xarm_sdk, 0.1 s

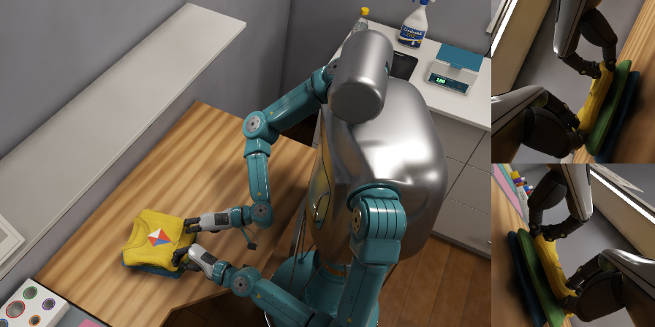R 497 34 58, 67 -24 -71, 74 29 60, 0, tips 16 41 123, 23 57 126, 3 56 125. L 524 150 57, 69 -9 -71, -53 60 -59, 0, tips 19 -42 123, 21 -58 126, 5 -52 123. Base. Camera 397 796 1272, -4 -64 -76, -100 2 4
right.set_servo_cartesian([496.6, 34.0, 58.1, 139.7, 21.8, 94.0])
right.set_gripper_position(4)
right.move_thumb(15.9, 41.4, 123.2)
right.move_index(23.1, 57.3, 126.2)
right.move_middle(3.1, 56.4, 124.9)
left.set_servo_cartesian([523.9, 150.4, 57.4, -140.2, 21.8, -121.6])
left.set_gripper_position(0)
left.move_thumb(18.7, -41.9, 122.9)
left.move_index(21.2, -57.9, 125.8)
left.move_middle(4.5, -52.5, 123.2)
base.move(0.0, 0.0, 0.0)

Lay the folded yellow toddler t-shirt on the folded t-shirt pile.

right.set_servo_cartesian([499.5, 34.9, 62.0, 140.2, 21.9, 94.3])
right.set_gripper_position(0)
right.move_thumb(15.9, 37.4, 123.3)
right.move_index(21.1, 57.3, 124.2)
right.move_middle(4.1, 59.4, 124.9)
left.set_servo_cartesian([525.8, 149.4, 60.4, -140.7, 21.8, -121.8])
left.move_thumb(15.7, -36.9, 123.9)
left.move_index(21.2, -57.9, 124.8)
left.move_middle(4.5, -59.5, 125.2)
